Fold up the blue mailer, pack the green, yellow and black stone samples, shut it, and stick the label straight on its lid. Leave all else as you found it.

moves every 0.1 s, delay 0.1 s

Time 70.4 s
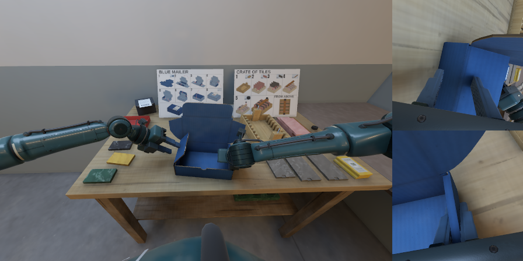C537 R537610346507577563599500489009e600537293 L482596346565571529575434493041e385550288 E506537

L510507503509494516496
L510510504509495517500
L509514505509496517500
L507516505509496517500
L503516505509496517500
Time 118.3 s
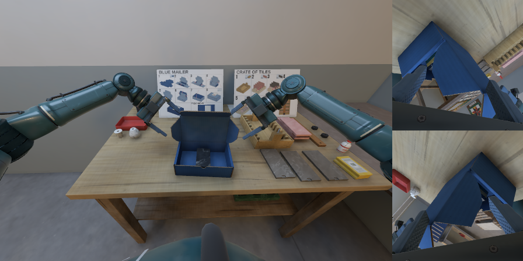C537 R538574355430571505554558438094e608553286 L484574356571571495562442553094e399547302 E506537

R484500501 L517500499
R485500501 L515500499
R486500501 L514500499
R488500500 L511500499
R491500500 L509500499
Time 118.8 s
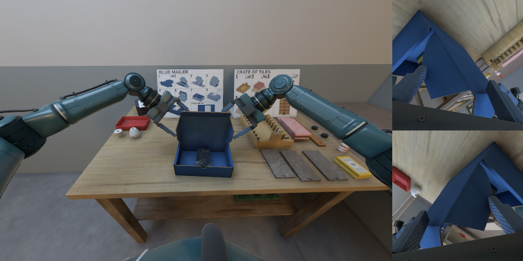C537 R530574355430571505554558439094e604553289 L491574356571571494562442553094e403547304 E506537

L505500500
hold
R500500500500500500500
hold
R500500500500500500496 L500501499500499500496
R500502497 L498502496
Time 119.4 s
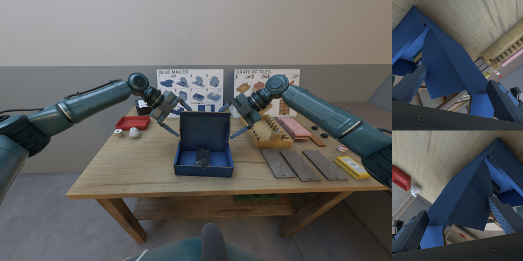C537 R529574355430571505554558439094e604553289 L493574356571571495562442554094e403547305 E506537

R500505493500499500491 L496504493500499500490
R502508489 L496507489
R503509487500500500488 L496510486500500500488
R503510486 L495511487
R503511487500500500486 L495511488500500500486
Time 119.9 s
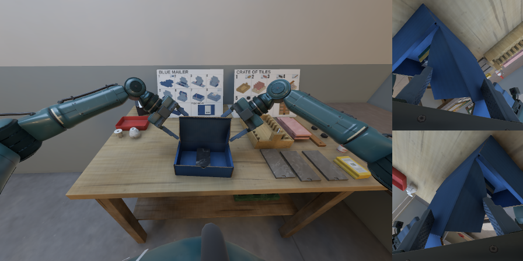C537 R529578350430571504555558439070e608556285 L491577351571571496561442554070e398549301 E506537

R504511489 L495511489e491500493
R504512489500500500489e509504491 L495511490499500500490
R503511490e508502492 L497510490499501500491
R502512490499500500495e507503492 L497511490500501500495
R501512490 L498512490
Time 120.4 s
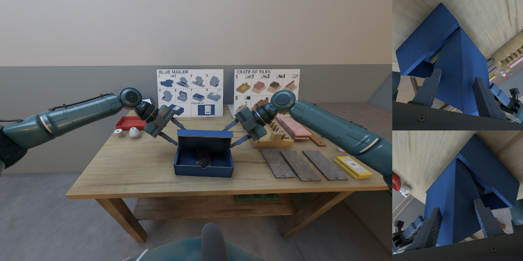C537 R531583344430571505554558439048e613558281 L489583345571571495561442554047e394549297 E506537

R501512490 L499512491500500500500
R500510493500500500497 L500510494500500500497
R500508496 L500507496
R500505498
hold
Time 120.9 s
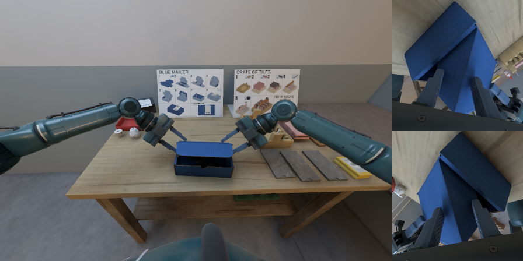C537 R531588341429571505554558439045e615560278 L488588341571571495561442554044e392551295 E506537

hold
hold
hold
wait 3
R501502499501498498500 L494493501
R501503499503497497507 L487486500
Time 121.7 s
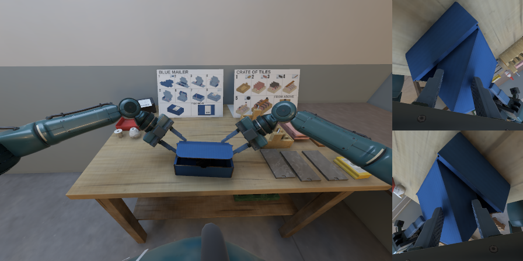C537 R532589340430571505555558440045e615560278 L487587341571571495561442554044e392551295 E506537

R502502499505494496500 L485482493504504500500
R504501500507492494511 L488481485509508501500
R504501501507491493500 L492484481512511502500
R504501502507490494506 L496488478513512502460
R504502502507490494500 L499490477513513502460
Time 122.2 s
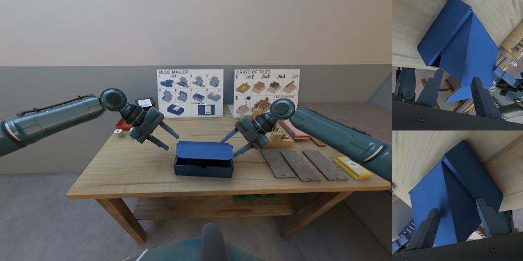C537 R534589341438578504570558458064e614559280 L481578332568573497570436530035e385547289 E506537

R504501502507491494500 L499490477513513502460
R504501501505493495500 L499490478513512502500
R503501501503495496500 L500490478513512502500
L505490478514512503500
L513492481514510505500
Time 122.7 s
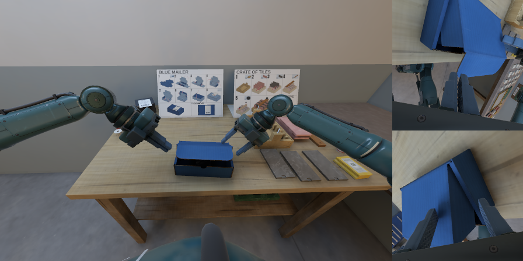C537 R535589341443582504577555469064e613557281 L482573321565576501576435499000e382545284 E506537

L530497487513505507500
L544501493512501509500e534487539
L551502496512499510500
L552502496512498510500
L551505496511498509500
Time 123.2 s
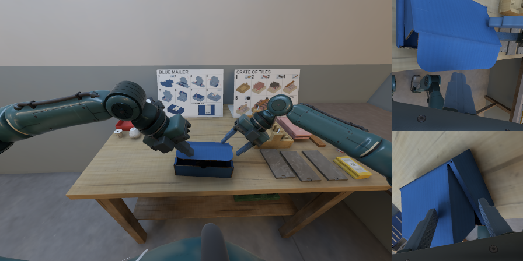C537 R535590341443582504577555469064e612557281 L504573316551584518586452483000e402538304 E506537

L549508498510498507500
L542513499506499504500e550494521
L532517499e537500512
R500501499 L517517502e518507506
R500502499 L505516505500500500500
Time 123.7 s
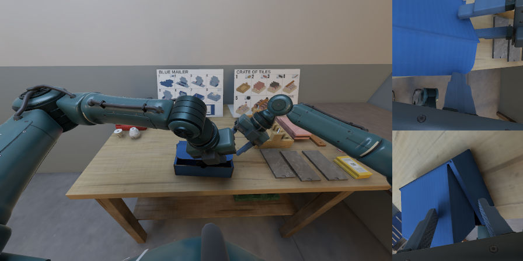C537 R535590341443582504577555469064e612557281 L524580316544585527589460480000e426537314 E506537

L500514508
R500502499500500500503 L500514511
L500512515
L501510517
R500503498 L500510517
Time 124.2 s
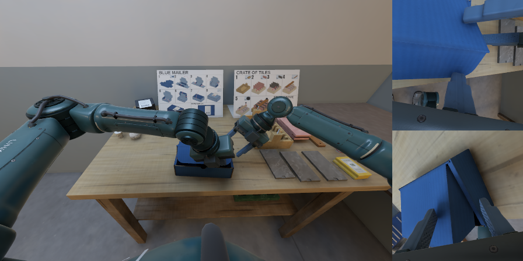C537 R535591341443582504577556468067e613558281 L524588321544585527589460480000e426542315 E506537

R500506496 L500510515
R500508494 L500508510
R499509494 L500506505
R499507495 L500507500
R500508495 L499507498
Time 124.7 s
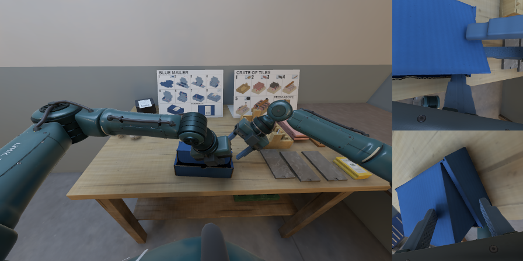C537 R535593339443582505577556468067e614559279 L525592324544585527589460480000e426544315 E506537

R500509495 L499506498
R499508496 L499504497501499500530
R499508496 L498499492501500500500
R499509496 L493493489502502501500
R500510497e501502499 L481484494505506503500e484484495
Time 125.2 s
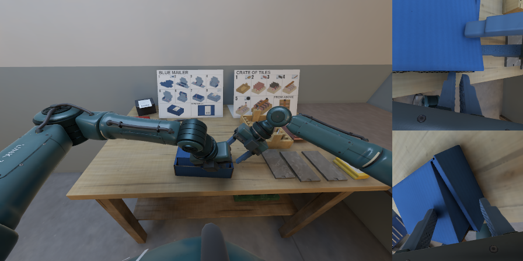C537 R535598338443582505577556468067e614561278 L523593320544585528589461478018e424545314 E506537

R500509497 L470477501509510506500
R500508497 L464475507510512507500
R499508498 L464476510510512508500
R499507498 L464480515510511510500
R500506498 L464485519510509512500
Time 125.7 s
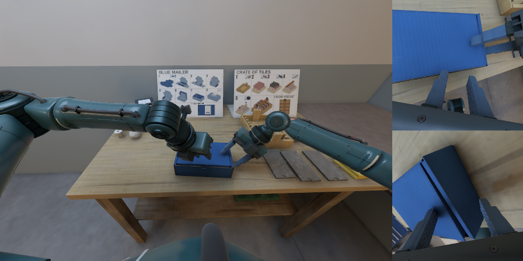C537 R535601337443582505577556468067e615561277 L504580325539585535586479454030e408534307 E506537

R500506498 L466492525510507513500
R500505499 L468498529509505514500e489490491
R500504499 L469502531508504515500
R500501499 L470503532508503516500
R500494500499499499500 L471504533509502516500
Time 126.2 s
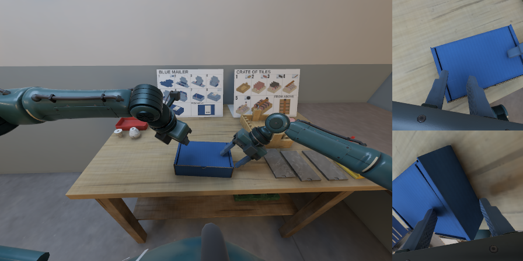C537 R535601337442582505577556469067e615562277 L487578340520586546582511444030e402530303 E506537

R500485501500498498472 L472503533509502516500
R501474507503494495500 L471503533508502516500
R502470512505490492500 L471503533508503516500
R502470515506488491500 L471503533509503516500e502495500
R503474515506488491500 L472503533509502516500
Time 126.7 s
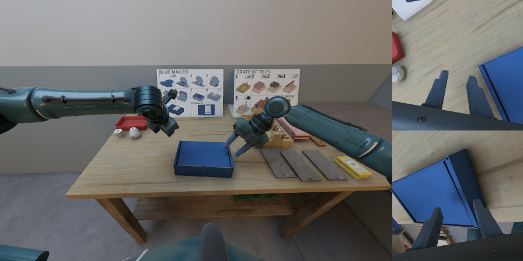C537 R535589341451587502586548483040e611554283 L471580359497580560571544445030e402528302 E506537

R503480512505491493500 L472502532509502515500
R502487508503494495500 L472503532509503515500
R501494504 L472502532509503516500
L472502532508502516500
R500500500 L473502532508502516500
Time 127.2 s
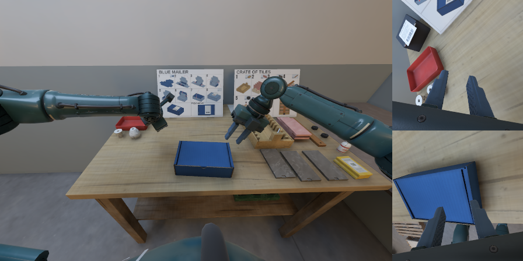C537 R536582345458591502591542494039e607550287 L455581377478566572551571451030e403530303 E506537

L473501533509503516500
L473501532509503515500e504502503
L473502532509503515500e506501504
L472503536508503515500e506507505
L472506539507502514500e509511507
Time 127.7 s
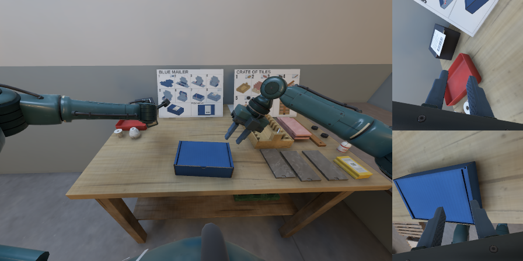C537 R536582344458591502590542493039e607550287 L440582396466544583525589462030e405532305 E506537

L474511541506502510500e512515509
L477515542504502506500e515517510
L479518542502501503500e521518512
L482519540
L487516531
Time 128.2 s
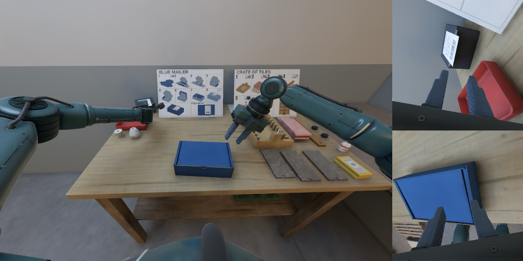C537 R536582344458591502590542493039e607550287 L427590419463535586513594468030e416541311 E506537

L492511520
L497505509
hold
L500500500
hold
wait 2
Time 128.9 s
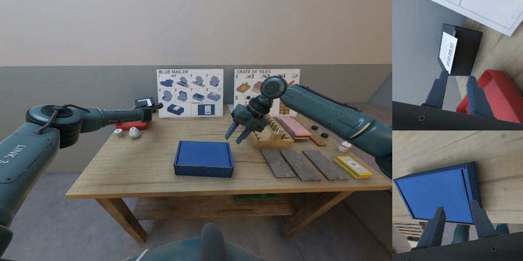C537 R536582344458591502590542493039e607550287 L425593425463535586514594468030e420545313 E506537

L500501500
hold
L500501500
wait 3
B504500500
B513500500
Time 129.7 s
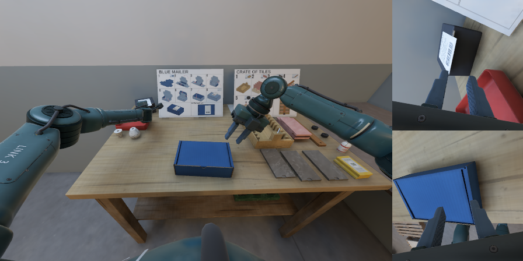C537 R536582345458591502590542493039e607550288 L425593425463535586514594468030e420545313 E506537

B521500500
R500501502500500500500 B520500500
B510500500
hold
hold
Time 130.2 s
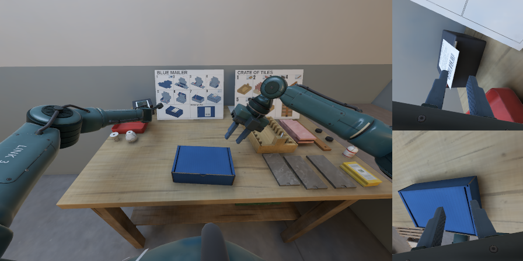C537 R536582345458591503590542494039e607550287 L425593425463535586514594468030e420545313 E506537

hold
hold
hold
hold
L499500501
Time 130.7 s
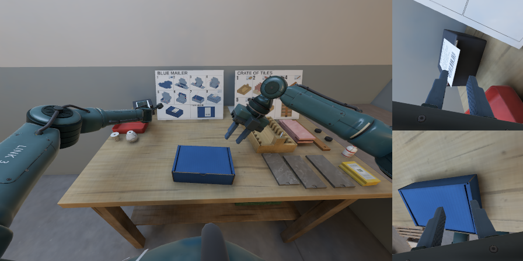C537 R536582345458591503590542494039e607550287 L425593425463535586514594468030e420545313 E506537

L497500502501499500496
L495500508
L493501515500500500494
L494502515
L495502511
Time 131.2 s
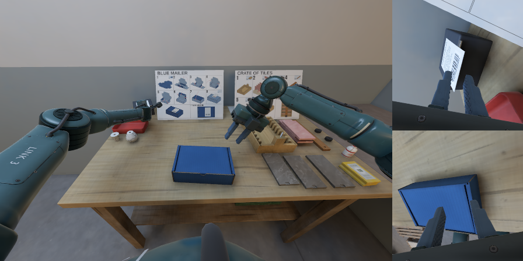C537 R536582345458591503590542494039e607550287 L422594431463535586514594468020e426549314 E506537

L497501506
hold
hold
L500500500500500501496
hold
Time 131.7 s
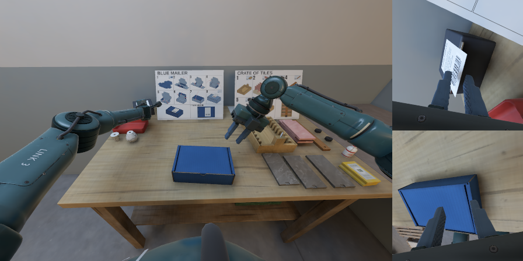C537 R536582345458591503590542494039e607550287 L421594432462534586514594469018e428551315 E506537

L500500501500500500500
L500500501500500500484
hold
hold
hold
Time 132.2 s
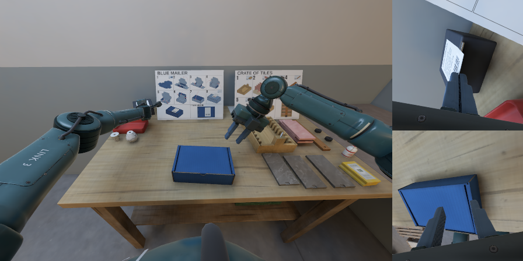C537 R536582345458591503590542494039e607550287 L421594432462534586513594469000e429551315 E506537

L500499499
L501493497
L502486494
L504478490
L507474485
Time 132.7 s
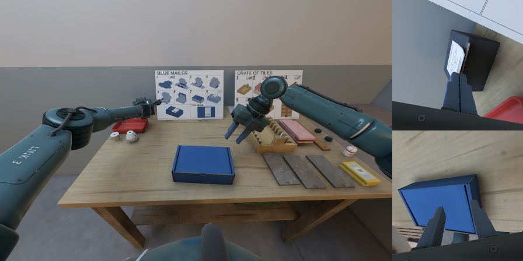C537 R536582345458591503590542494039e607550287 L422588429462534586513594469000e423545314 E506537

L512470475e474469491
L518469467
L525477462500502499500
L531488460500504499500
L534496460500505500500
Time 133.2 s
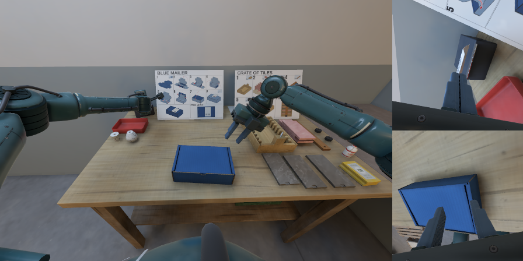C537 R536582345458591503590542494039e607549288 L434575411466534587513594468000e409532307 E506537

L537500461499506500500e492490494
L538502461499506500500e497491497
L538503460499506500500e500495499
L538503461499506500500e501498500
L538502461500506500500e507497503
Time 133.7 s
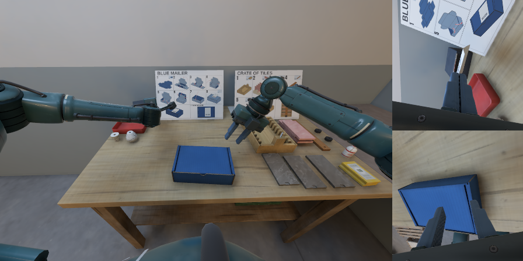C537 R536582345458591503590542494039e607550287 L456575387477535591508594466000e407528305 E506537

L538502460500506500500e508496504
L538502460499506500500e512498506
L539502461499505499500e515497508
L539503461499506499500e522500510
L539503460499506500500e525501511
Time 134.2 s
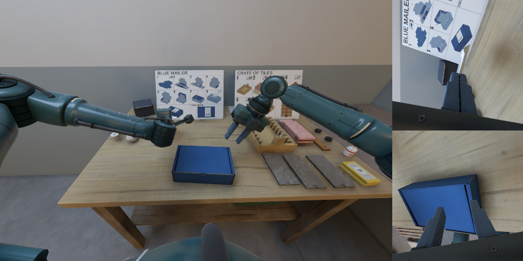C537 R536582345458591503590542494039e607550287 L475576367487536592505593464000e414527309 E506537

L538502460499506500500e527502511
L538502460500506500500e531502511
L538502460500506500500e534502511
L538502461499506500500e539504509
L537502461499506500500e542505507
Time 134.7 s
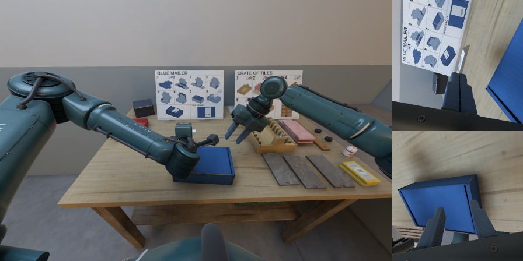C537 R536582345458591503590542494039e607550287 L496577344497537593501593463000e432528315 E506537

L537502461499506500500e544504505
L536501462500506500500e548494501
L528501470500504500500e543486497
L519501481500503500500e529486496
L509501491e515492497
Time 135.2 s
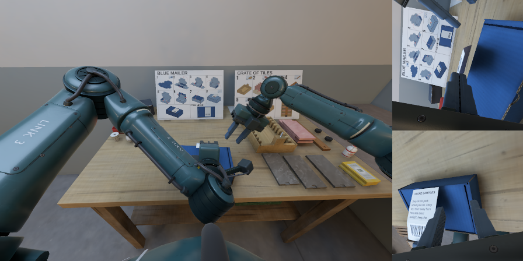C537 R536582345458591503590542494039e607550288 L512578327506537593497593463000e454525315 E506537

Le504497499
hold
hold
R497500500500500497500 L500508497e508498498
R493501501500500494500 L500518495e515497497
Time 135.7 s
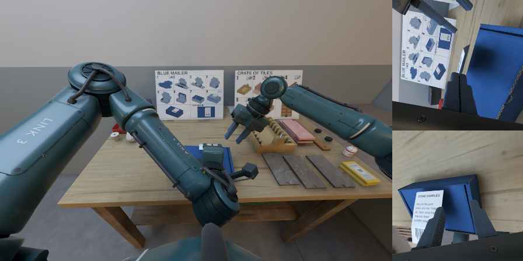C537 R536582345460591503591541494039e606549288 L513579325506537593497593463000e457524314 E506537

R487503501500500490500 L500523494e520499496
R482504501500500486500 L499525493e521502496
R480504501499500484500 L499521494e514506499
R479504501499500484500 L500516495e508509501
R478505502500500484500 L500509497e505506500
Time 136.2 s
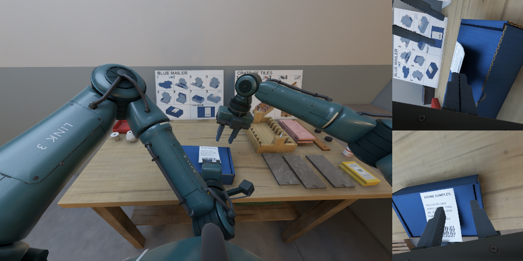C537 R525585345487599501599513493039e592543297 L513591322506537593497593463000e466526312 E506537

R478508502500499485500
R478515501500499490500
R479523501500500495500 L500500500499500500500
R487522500
R494516500
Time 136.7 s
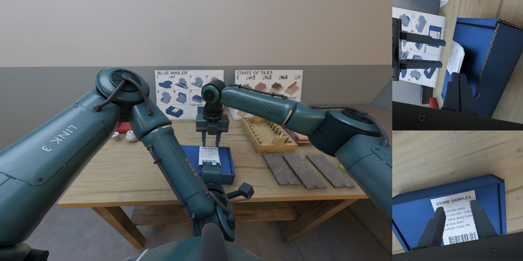C537 R515594346500600500600500493039e576544302 L513591322506538592498593462000e466526312 E506537

R498513500
R500511500
hold
hold
R500504500 L500500500500500500514
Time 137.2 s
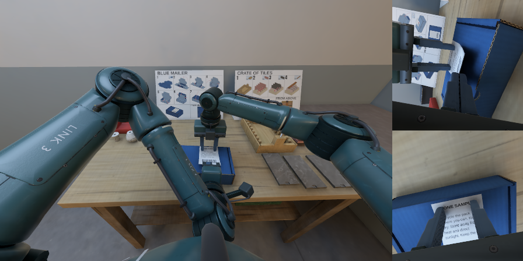C537 R515597346500600501600501494039e576546303 L513591322506538592498593462000e466526313 E506537

hold
hold
hold
L500500499
L500499495497500500500
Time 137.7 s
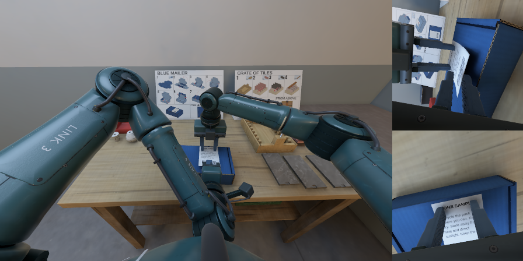C537 R515597346499600501600501494039e576546303 L513591322506537593498593463014e466526313 E506537

L497498491493500500500
L486496491489500501500e479487502
L473494493485500501500e462478501
L461492499483500501500e439476500
R500503500 L453492504483499501500e424479495
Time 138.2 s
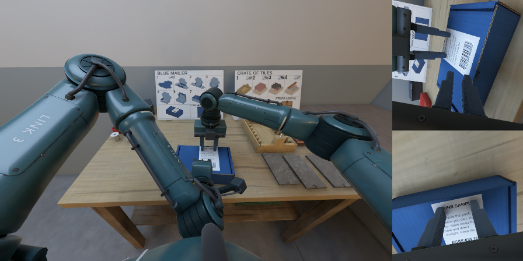C537 R515597346499600501600501494039e576546303 L502589318505557582496582443014e448519313 E506537

R500498499 L450491508483498501500e418482485
R500493495 L451490511484496500540
R499493482 L453488514486494500540
R499498472 L454487517487492500540
R500506478 L454487519488490500540
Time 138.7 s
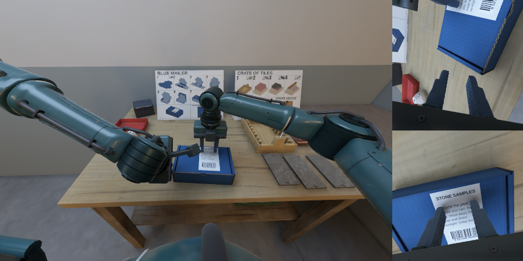C537 R514595339500600500600500494039e580546302 L475583325499579562502562421038e406513300 E506537

R500511490e504501499 L456488518489490500540
R500509497e500502500 L466491514491492500533
R500503499e500501500 L478493509494495500500
R500498498 L489497505
R500492494
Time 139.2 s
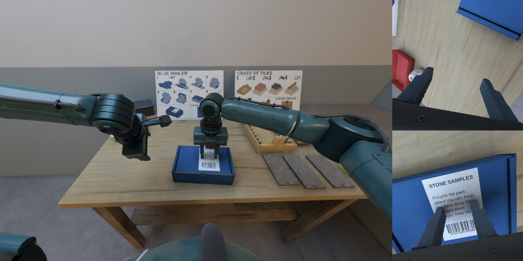C537 R514597336500600500600500493039e581546301 L460579331493587549512550414080e392516289 E506537

R499492481
R499499471
R499507477
R500511490
R500509497
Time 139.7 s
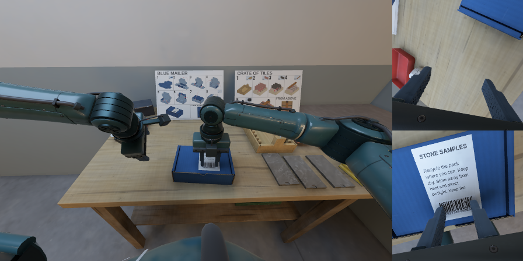C537 R513598326500600500600500493039e584547300 L460578331493587550512550414080e392516289 E506537

hold
hold
R500496500
R501487500499500499540
R508473499500500501500
R518465496500500502500
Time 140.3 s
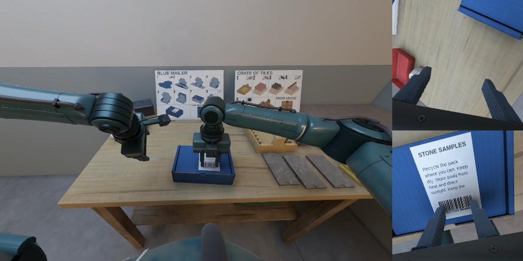C537 R515592326499600500600501493052e586545300 L460579331493587550512550414080e392516289 E506537

R529469494500500504500
R537476492500500505500e539492481
R541479491500500506500e542492476
R541480491500500506500
R540481492500500506500
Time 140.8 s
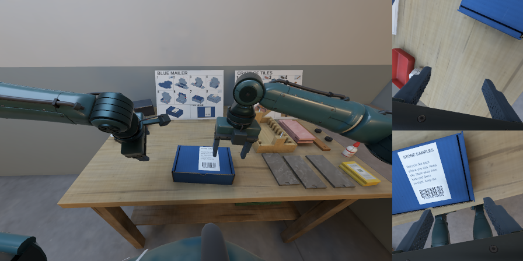C537 R532578322490600501599510493079e606540288 L460578331493587550512550414080e392516289 E506537

R538482492499500505500
R529486493499500504500
R519491496
R509496498500500501500
hold
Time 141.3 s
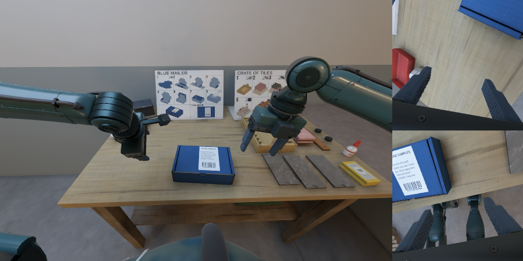C537 R548570318483598501598517493079e617540278 L460578331493587550512550414080e392516289 E506537

hold
hold
hold
hold
hold
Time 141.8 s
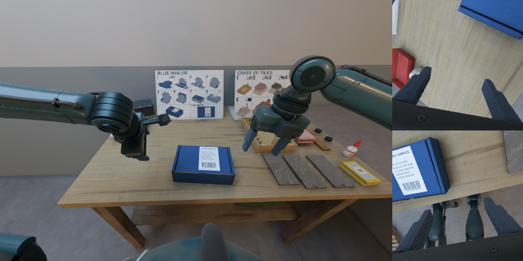C537 R548570318482598501598518493079e618540278 L460578331493587550512550414080e392516289 E506537

hold
hold
hold
hold
hold
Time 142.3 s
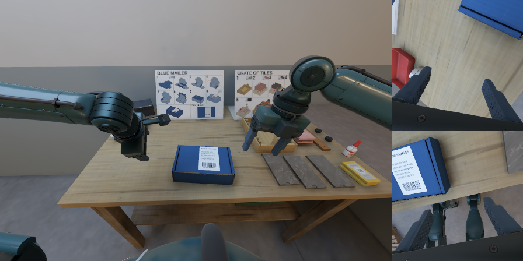C537 R548570318482598501598518493079e617540278 L460578331493587550512550414080e392516289 E506537

done
